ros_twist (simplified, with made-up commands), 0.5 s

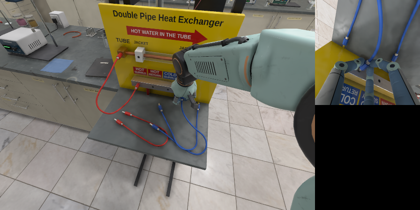R 503 232 1007, 34 1 -94, -6 100 -2, 10, tips 0 -16 147, 10 8 144, -3 9 142. Base. Head 14 49. Camera 51 229 1459, 64 16 -75, 25 -97 0

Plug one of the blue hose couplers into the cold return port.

twist: {linear: {x: 0.017, y: 0.000, z: 0.000}, angular: {x: 0.00, y: 0.00, z: 0.00}}
gripper: {position: 0.000}
thumb: {thumb_x: 0.000, thumb_y: 0.010, thumb_z: -0.008}
index: {index_x: -0.011, index_y: -0.007, index_z: -0.010}
middle: {middle_x: 0.012, middle_y: -0.006, middle_z: -0.011}
cmd_vel: {linear: {x: 0.000, y: 0.000}, angular: {z: 0.000}}
head: {pan: 0.00, tilt: 0.00}
